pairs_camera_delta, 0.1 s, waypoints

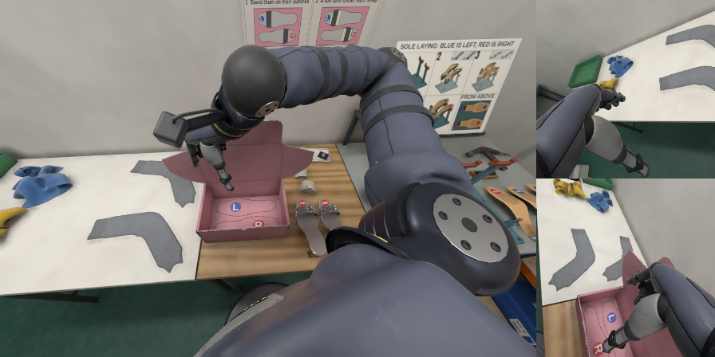R -122 -12 376, -7 71 70, -79 -46 39, 66, tips 15 -9 124, 16 99 126, 6 44 75, -10 40 66, -22 39 59. L -562 194 207, 0 60 80, 56 66 -50, 96, tips 15 12 123, 21 -106 124, 4 -106 125, -13 -107 122, -28 -104 102. Base. Head -34 53. Camera 654, 0 -60 -80

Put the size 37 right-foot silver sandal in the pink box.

R: position x=+50 y=+9 z=+42 rotation rx=-3.0 ry=-6.3 rz=-5.9 grip=-7 thumb thumb_x=+0 thumb_y=+4 thumb_z=+1 index index_x=-1 index_y=+0 index_z=+0 middle middle_x=-1 middle_y=+0 middle_z=+0 ring ring_x=+0 ring_y=+0 ring_z=+0 little little_x=+0 little_y=+0 little_z=+0 | L: position x=-1 y=+1 z=+0 | base forward=+0 left=+0 turn_left=+0.0 | head pan=+0.2 tilt=+0.0
